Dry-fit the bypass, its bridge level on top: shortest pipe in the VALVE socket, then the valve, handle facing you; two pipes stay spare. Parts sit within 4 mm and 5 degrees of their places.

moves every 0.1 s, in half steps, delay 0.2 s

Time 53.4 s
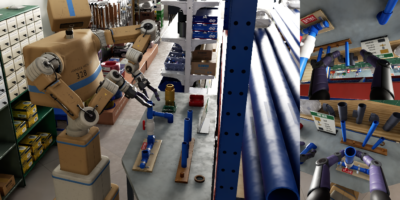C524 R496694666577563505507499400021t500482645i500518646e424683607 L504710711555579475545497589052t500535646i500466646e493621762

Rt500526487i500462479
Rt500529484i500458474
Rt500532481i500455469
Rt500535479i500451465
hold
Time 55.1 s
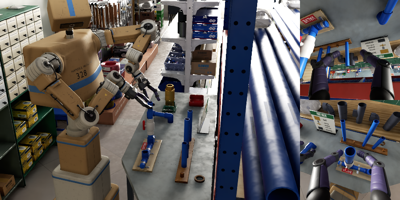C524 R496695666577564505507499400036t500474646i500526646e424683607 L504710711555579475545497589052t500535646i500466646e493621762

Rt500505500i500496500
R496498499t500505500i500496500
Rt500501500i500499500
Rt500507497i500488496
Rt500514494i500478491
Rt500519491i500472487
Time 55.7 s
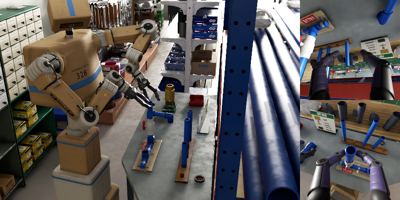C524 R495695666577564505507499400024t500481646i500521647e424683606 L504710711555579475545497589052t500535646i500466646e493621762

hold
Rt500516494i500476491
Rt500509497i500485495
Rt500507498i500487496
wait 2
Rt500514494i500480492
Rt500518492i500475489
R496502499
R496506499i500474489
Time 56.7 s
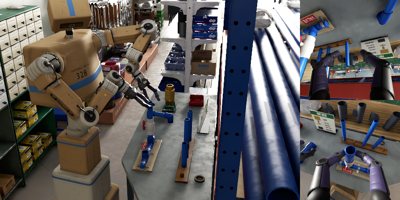C524 R495695666577564505507499400022t500482646i500519646e424683606 L504710711555579475545497589052t500535646i500466646e493621762

R497508500t500517493
R498510499t500521491i500469485
R498512499t500524488i500464481
R497512497t500528486i500460477
R497514497t500531483i500456472
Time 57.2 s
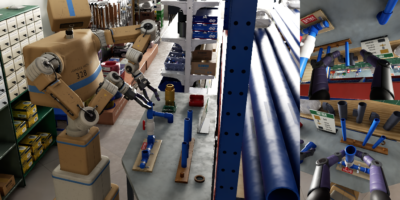C524 R495696666577563505507499400021t500482645i500519646e424683606 L504710711555579475545497589052t500535646i500466646e493621762

R497514497t500534480i500453468
R498514499t500535479i500451466
R498514499
R497512497i500451465
hold
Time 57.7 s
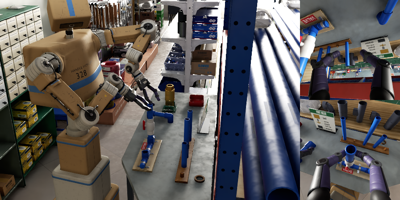C524 R495699666577563505507499400019t500484645i500519645e424682604 L504710711555579475545497589052t500535646i500466646e493621762

hold
Rt500532482i500453468
R500504497t500516493i500474489
R500500497t500499500i500500501
R498498499t500498500i500502500
Rt500496500i500504500
Rt500488501i500511500
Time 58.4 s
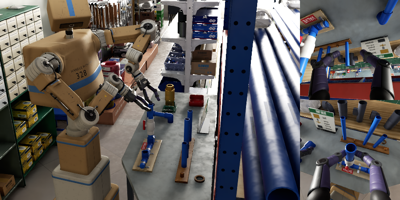C524 R495699666577563505507499400020t500483645i500519646e424682604 L504710711555579475545497589052t500535646i500466646e493621762

R496494499t500484501i500514500
R497478497t500488501i500510500
R500462497t500495500
R517448498502504494500i500501500
R539446496503508487500
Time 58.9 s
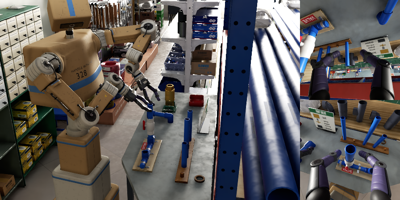C524 R495696666577564505507499400050t500467646i500533646e424683606 L504710711555579475545497589052t500535646i500466646e493621762

R571476483502508488500
R592512467500508490500e523472485
R596532447499502494500e504492485
R594532427497494497500e492506488
R581522414496486502500e485514493
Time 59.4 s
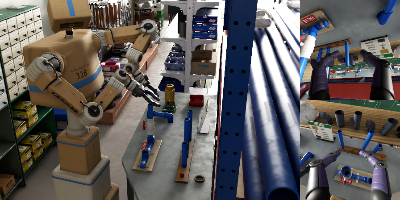C524 R509691663581559502502500400050t500467646i500533646e429677606 L504710711555579475545497589052t500535646i500466646e493621762

R573510405496480505500e494506495
R566506414498478509500e512486502
R556504438501480511500e531466507
R542502467502486510500
R528504484502490507500
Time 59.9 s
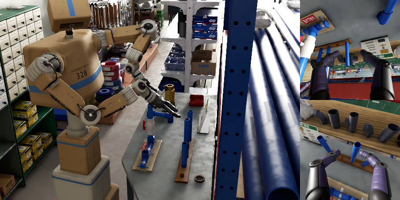C524 R531696643579561510514498401050t500467646i500533646e429678605 L504710711555579475545497589052t500535646i500466646e493621762

R512502495
hold
hold
hold
R500516500t500504500i500496500
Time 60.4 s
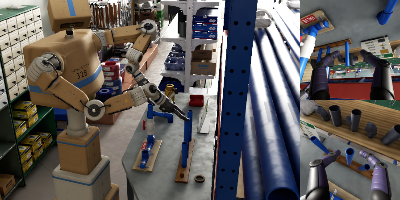C524 R538698639574565517522500402050t500467646i500533646e434672606 L504710711555579475545497589052t500535646i500466646e493621762

R504532501
R507536501t500504500i500496500
R506528499t500504500i500496500
R502514501t500504500i500496500
Rt500504500i500496500
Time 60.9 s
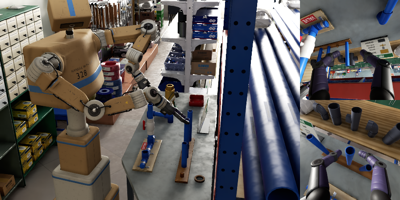C524 R540703639574565516522500402043t500470646i500530646e434672607 L504710711555579475545497589052t500535646i500466646e493621762

Rt500504500i500496500
Rt500504500i500496500
Rt500504500i500496500
Rt500504500i500496500
Rt500504500i500496500
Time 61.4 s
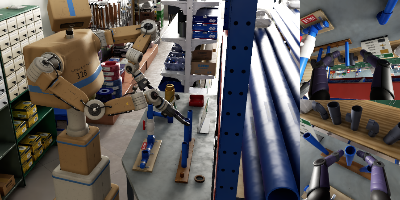C524 R540705639574565516522500402032t500477646i500524646e434672607 L504710711555579475545497589052t500535646i500466646e493621762

Rt500504500i500496500
Rt500501500i500499500
Rt500507497i500489496
Rt500514494i500478491
Rt500518492i500472487
Ri500473488
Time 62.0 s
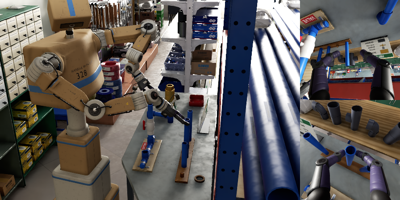C524 R540705639574565516522500402023t500481645i500520646e434672607 L504710711555579475545497589052t500535646i500466646e493621762

Rt500518492
hold
hold
Rt500509497i500486495
Rt500499500i500499500
Rt500498500i500502500
Rt500496500i500504500
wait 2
Rt500498500i500502500
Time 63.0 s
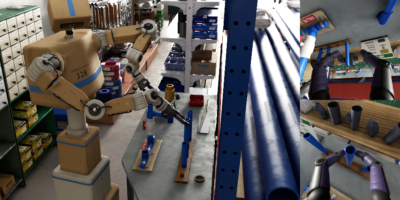C524 R540705639574565516522500402026t500479645i500521646e434672607 L504710711555579475545497589052t500535646i500466646e493621762

Rt500498500
Rt500498500
Rt500498501i500501501
hold
hold
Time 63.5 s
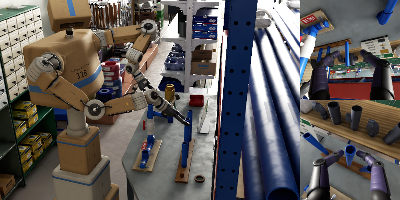C524 R540705639574565516522500402032t500476645i500524646e434672607 L504710711555579475545497589052t500535646i500466646e493621762

hold
hold
R498498499t500506500i500494500
R501498498
R500496500t500506500i500494500
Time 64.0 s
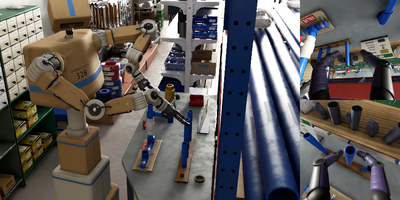C524 R540705639574565516522500402035t500474646i500525647e434672607 L504710711555579475545497589052t500535646i500466646e493621762

Rt500506500i500494500
R496496499500500500500t500504498i500494498
R497496497t500511495i500483493
Rt500517492i500473487
Rt500520491i500472486
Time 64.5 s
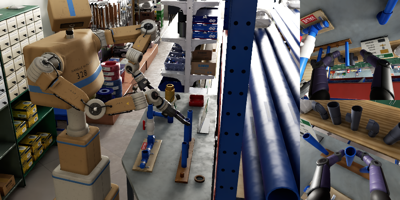C524 R541706639574565516522500402023t500481647i500520648e434671607 L504710711555579475545497589052t500535646i500466646e493621762

R496496499i500472487
Rt500519492
hold
hold
hold
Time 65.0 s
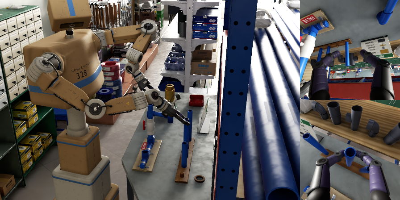C524 R541706639574565516522500402020t500482645i500518646e434671608 L504710711555579475545497589052t500535646i500466646e493621762

R496484499t500523490i500467483
R496466499t500533481i500454469
R493438496t500535479i500452465
R484424492500504500500t500535479i500451465
R454446477500514500500i500451464e484516484
R421478466498524499500e458548476
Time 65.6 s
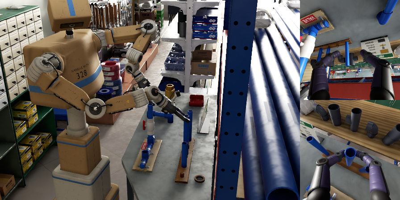C524 R541699639574565516522500402019t500483645i500518646e435670607 L504710711555579475545497589052t500535646i500466646e493621762

R400492467500532500500e444562480
R393488479502532501500
R391480491500528503500
R393476498499524502500
R395476502500518500500
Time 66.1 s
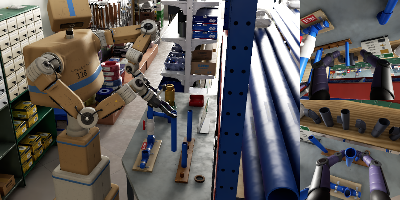C524 R522691632576564501501500400018t500483645i500518646e425682604 L504710711555579475545497589052t500535646i500466646e493621762

R398480501500512500500
R408496502500506503500
R423514502e453528516
R448518501499498504500e464520509
R467512502e476512504
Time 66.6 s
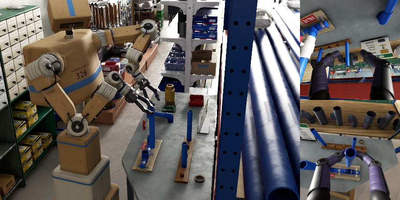C524 R497687632576564490488500401018t500483645i500518646e412692608 L504710711555579475545497589052t500535646i500466646e493621762

R483506502e490506502
hold
hold
hold
R498500499
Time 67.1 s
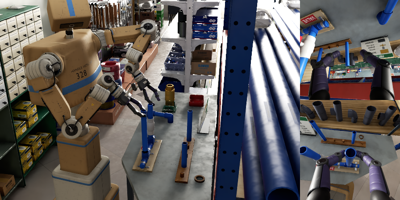C524 R489690632575566491488499401018t500483645i500518646e405695609 L504710711555579475545497589052t500535646i500466646e493621762

R498504499
R498508499
R498508499
R498508499
R497508497
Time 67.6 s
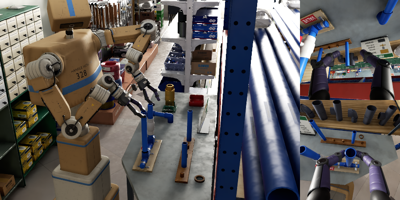C524 R489691632575566491488499401018t500483645i500518646e405695608 L504710711555579475545497589052t500535646i500466646e493621762

R496508499
R497506500
R497508500
R498510499
R498510499
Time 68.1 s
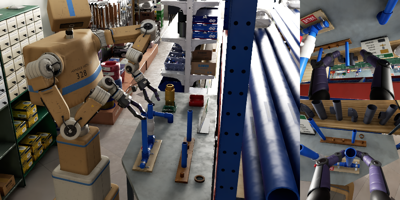C524 R489693632575566491488499401018t500483645i500518646e405695605 L504710711555579475545497589052t500535646i500466646e493621762

R497496497
hold
hold
hold
hold
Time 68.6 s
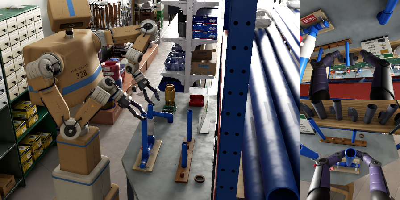C524 R489694632575566491488499401018t500483645i500518646e405695605 L504710711555579475545497589052t500535646i500466646e493621762

hold
Rt500522490i500466482
Rt500504499i500493498
Rt500498500i500501500
Rt500497500i500503500
Rt500497500i500503500
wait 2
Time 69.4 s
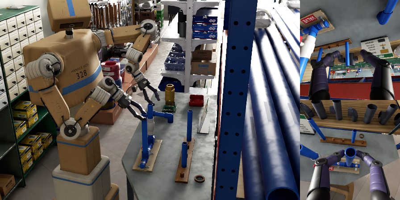C524 R489694632575566491488499401026t500479645i500521646e405695605 L504710711555579475545497589052t500535646i500466646e493621762

Rt500499500i500501500
Rt500498500i500501500
Ri500501500
Rt500498500
Rt500499501
Rt500499501
R496498499t500504500i500495500
R491498498t500505500
R491496498t500505500
R493496499t500505500i500495500
Rt500505498i500491497
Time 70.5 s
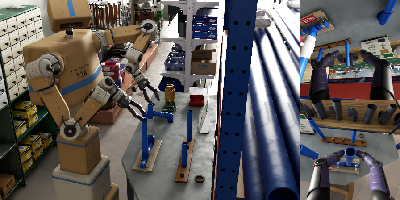C524 R489694632575566491488499401026t500479646i500521647e404695605 L504710711555579475545497589052t500535646i500466646e493621762

Rt500512495i500480492
Rt500518491i500471486
Rt500518492
Rt500519492i500472487
hold
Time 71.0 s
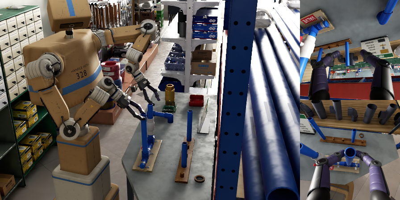C524 R488694632575566491488499401020t500482645i500518646e404695605 L504710711555579475545497589052t500535646i500466646e493621762

hold
R500496500
R503496503
R503496503
R502496501
R500496500
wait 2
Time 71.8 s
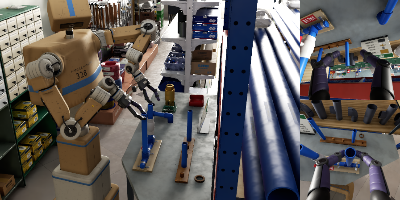C524 R489694632575566491488499401020t500482645i500518646e405695605 L504710711555579475545497589052t500535646i500466646e493621762

R497498500t500514495i500478491
Rt500505499i500492498
Rt500499500i500501500
Rt500497500i500503500
Rt500496500i500504500
R496498499
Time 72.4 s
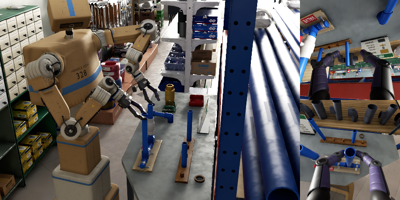C524 R490694632575566491488499401022t500481646i500519647e405695605 L504710711555579475545497589052t500535646i500466646e493621762

R493496499t500498500
R490496500t500499500i500502500
Rt500499500
Rt500499500
Rt500499500
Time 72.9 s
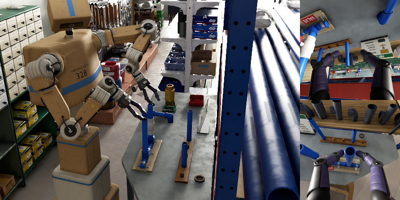C524 R489693632575566491488499401030t500477646i500523647e405695605 L504710711555579475545497589052t500535646i500466646e493621762

Rt500499500
Rt500505500i500495500
Rt500505500
Rt500505500i500495500
Rt500501500i500495500
Rt500507498i500490497
Rt500514495i500480492
R497498500t500520491i500472486
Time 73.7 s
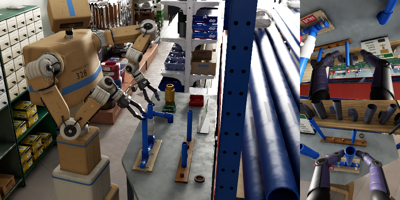C524 R489693632575566491488499401025t500479646i500520647e405695605 L504710711555579475545497589052t500535646i500466646e493621762

Ri500473487
Rt500520491i500472487
Rt500520492
hold
Rt500523489i500467483
Rt500534481i500454469
R497500500t500536478i500451465
R496504499t500536478i500451464
R496506499
R496510499t500532482i500454469
R497514497t500534479i500450464
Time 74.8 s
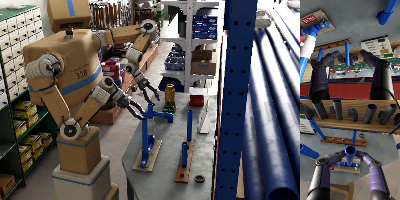C524 R489694632575566491488499401020t500483645i500519646e405695605 L504710711555579475545497589052t500535646i500466646e493621762

R497516497
R497514497
R498516499
R500518497
R498520496
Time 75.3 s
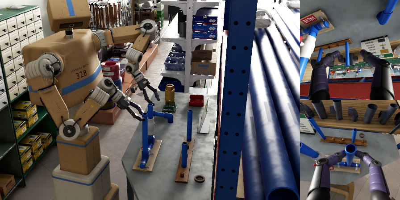C524 R488695632575565491488499401018t500484644i500518646e404695602 L504710711555579475545497589052t500535646i500466646e493621762

R498520496t500532481
R497520497
R498520499
hold
hold
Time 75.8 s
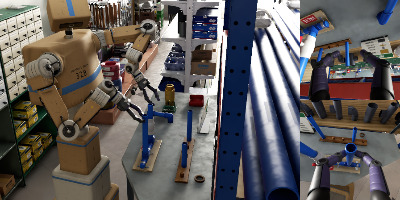C524 R488698632575565491488499401018t500484644i500518646e404694599 L504710711555579475545497589052t500535646i500466646e493621762

hold
R497506497t500525488i500459476
R497502497t500509497i500484495
R497500497t500499500i500501500
R498498499t500497500i500503500
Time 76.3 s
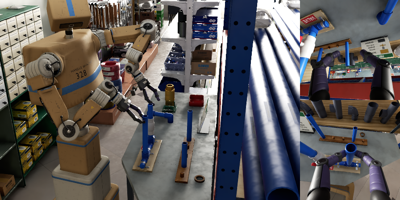C524 R488698632575565491488499401018t500484644i500518646e404693598 L504710711555579475545497589052t500535646i500466646e493621762

Rt500496500i500505500
R498496499t500491501i500508500
R498486499t500490501
R498472499t500493501
R501458498
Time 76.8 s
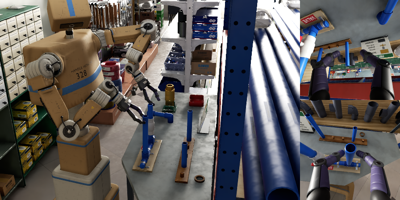C524 R488698632575566491488499401033t500476645i500525646e404694600 L504710711555579475545497589052t500535646i500466646e493621762

R503452500
R503458500
R501470498
hold
R497494497
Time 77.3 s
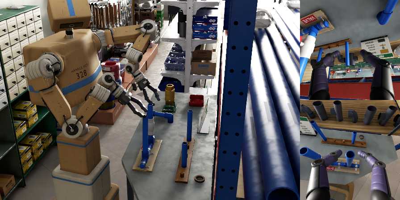C524 R490688632575566491489500401041t500471646i500528646e406695610 L504710711555579475545497589052t500535646i500466646e493621762

hold
hold
Rt500504500i500496500
hold
Rt500504500i500496500
Rt500504500i500496500
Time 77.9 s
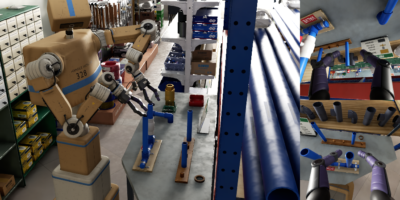C524 R490687632575566491488499401040t500472646i500528646e407695611 L504710711555579475545497589052t500535646i500466646e493621762

Rt500504500i500496500
Rt500504500i500496500
Rt500504500i500496500
Rt500504500i500496500
Rt500504500i500496500
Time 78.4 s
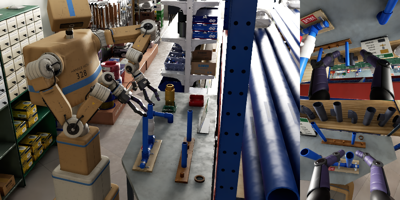C524 R490687632575566491488499401027t500479646i500522646e407695611 L504710711555579475545497589052t500535646i500466646e493621762

Rt500504500i500496500
Rt500504500i500496500
Rt500504500i500496500
Rt500504500i500496500
Rt500504500i500496500
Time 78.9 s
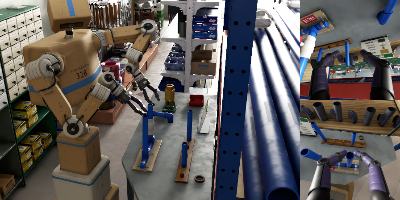C524 R490688632575566491488499401015t500485646i500516646e407695611 L504710711555579475545497589052t500535646i500466646e493621762

Rt500504500i500496500
Rt500504500i500501500
Rt500504500
Rt500504500i500502500
Rt500502499i500494498
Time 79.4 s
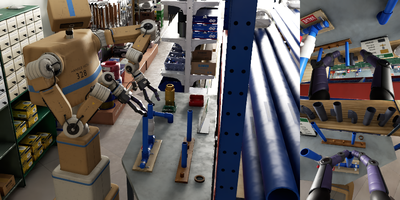C524 R490688632575566491488499401004t500491646i500511646e407695611 L504710711555579475545497589052t500535646i500466646e493621762

Rt500512493i500476489
Rt500501501i500496501
Ri500499502
Ri500499502
Rt500502499i500496499
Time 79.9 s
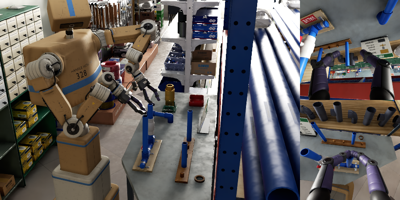C524 R490688632575566491488499401000t500495646i500508646e407695611 L504710711555579475545497589052t500535646i500466646e493621762

Rt500517491i500476487
Rt500522487i500469481
Rt500515492i500478488
Rt500507496i500489494
R497500500t500501499i500497498
R497504500t500501499
R498508499t500501499
R498508499
R497508497i500497499
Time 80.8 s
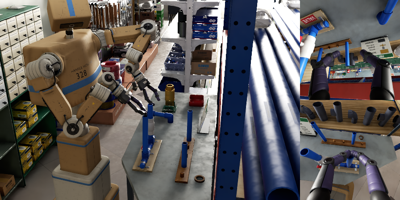C524 R490688632575566491488499401000t500495646i500508646e407695610 L504710711555579475545497589052t500535646i500466646e493621762

R496508499
R494508501
R494508501
R493508499
R493512499t500515492i500478488
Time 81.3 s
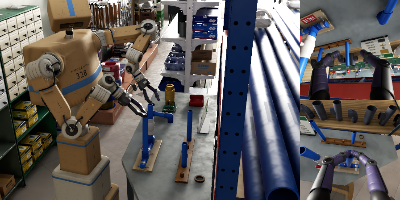C524 R490691632575566491488499401000t500495646i500508646e406695607 L504710711555579475545497589052t500535646i500466646e493621762

R496516499t500527482i500462472
R497518497t500534474i500455460
R498520496
R498520496t500532476i500455461
Ri500455462
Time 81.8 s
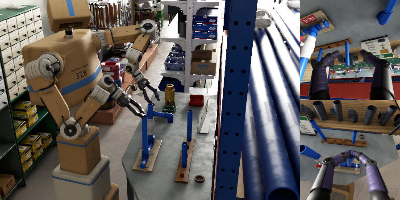C524 R489692632575565491488500401000t500497644i500507645e405695605 L504710711555579475545497589052t500535646i500466646e493621762

hold
hold
R500510497
R498500496e499504517
R500490497e500504526
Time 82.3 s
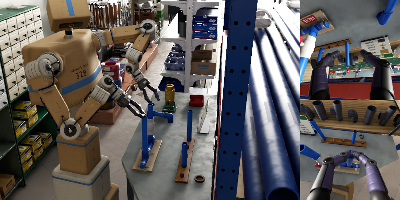C524 R489692632576565491489499401000t500497644i500506644e405695604 L503710711555579475545497589052t500535646i500466646e493621762

R497480497i500454462
R496476499t500531478i500456464
R494478501i500455463
Rt500532476i500453460
hold
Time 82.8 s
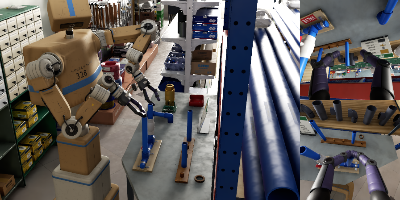C524 R489690632575566491489499401000t500498644i500507645e406695610 L504710711555579475545497589052t500535646i500466646e493621762

hold
R481504498499500502500t500531477i500454462 L495506512t500498499i500501500
R461514497496498502500t500518487i500467477 L496518527500498497500t500499500
R435532488492498506500t500490499i500499496 L492536553502496494500e482568581
R420546471490500510500t500471502i500525502 L487550572505496494500e458584621
